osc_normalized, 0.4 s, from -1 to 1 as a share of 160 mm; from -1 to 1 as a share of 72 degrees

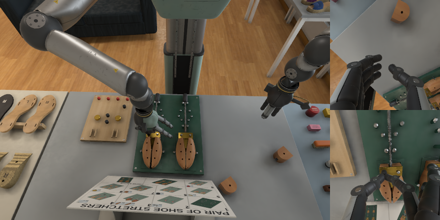R 436 -148 63, 0 0 -100, -1 100 0, 0, tips 0 -9 145, 23 95 135, 0 5 146, -23 94 137. L 373 327 136, 0 0 -100, 77 -63 0, 15, tips 0 17 145, 23 -16 147, 0 -15 147, -23 -15 147. Base. Camera 814 -42 775, -57 -5 -82, -5 100 -2

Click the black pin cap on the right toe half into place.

[-0.311, -0.274, 0.169, 0.000, 0.000, 0.000, 0.58, 0.000, -0.103, 0.009, 0.000, 0.035, -0.029, 0.000, 0.130, 0.018, 0.000, 0.024, -0.016, -0.003, -0.001, 0.001, 0.000, 0.000, 0.000, 0.77, 0.000, 0.000, 0.000, 0.000, 0.000, 0.000, 0.000, 0.000, 0.000, 0.000, 0.000, 0.000, 0.000, 0.000, 0.000]
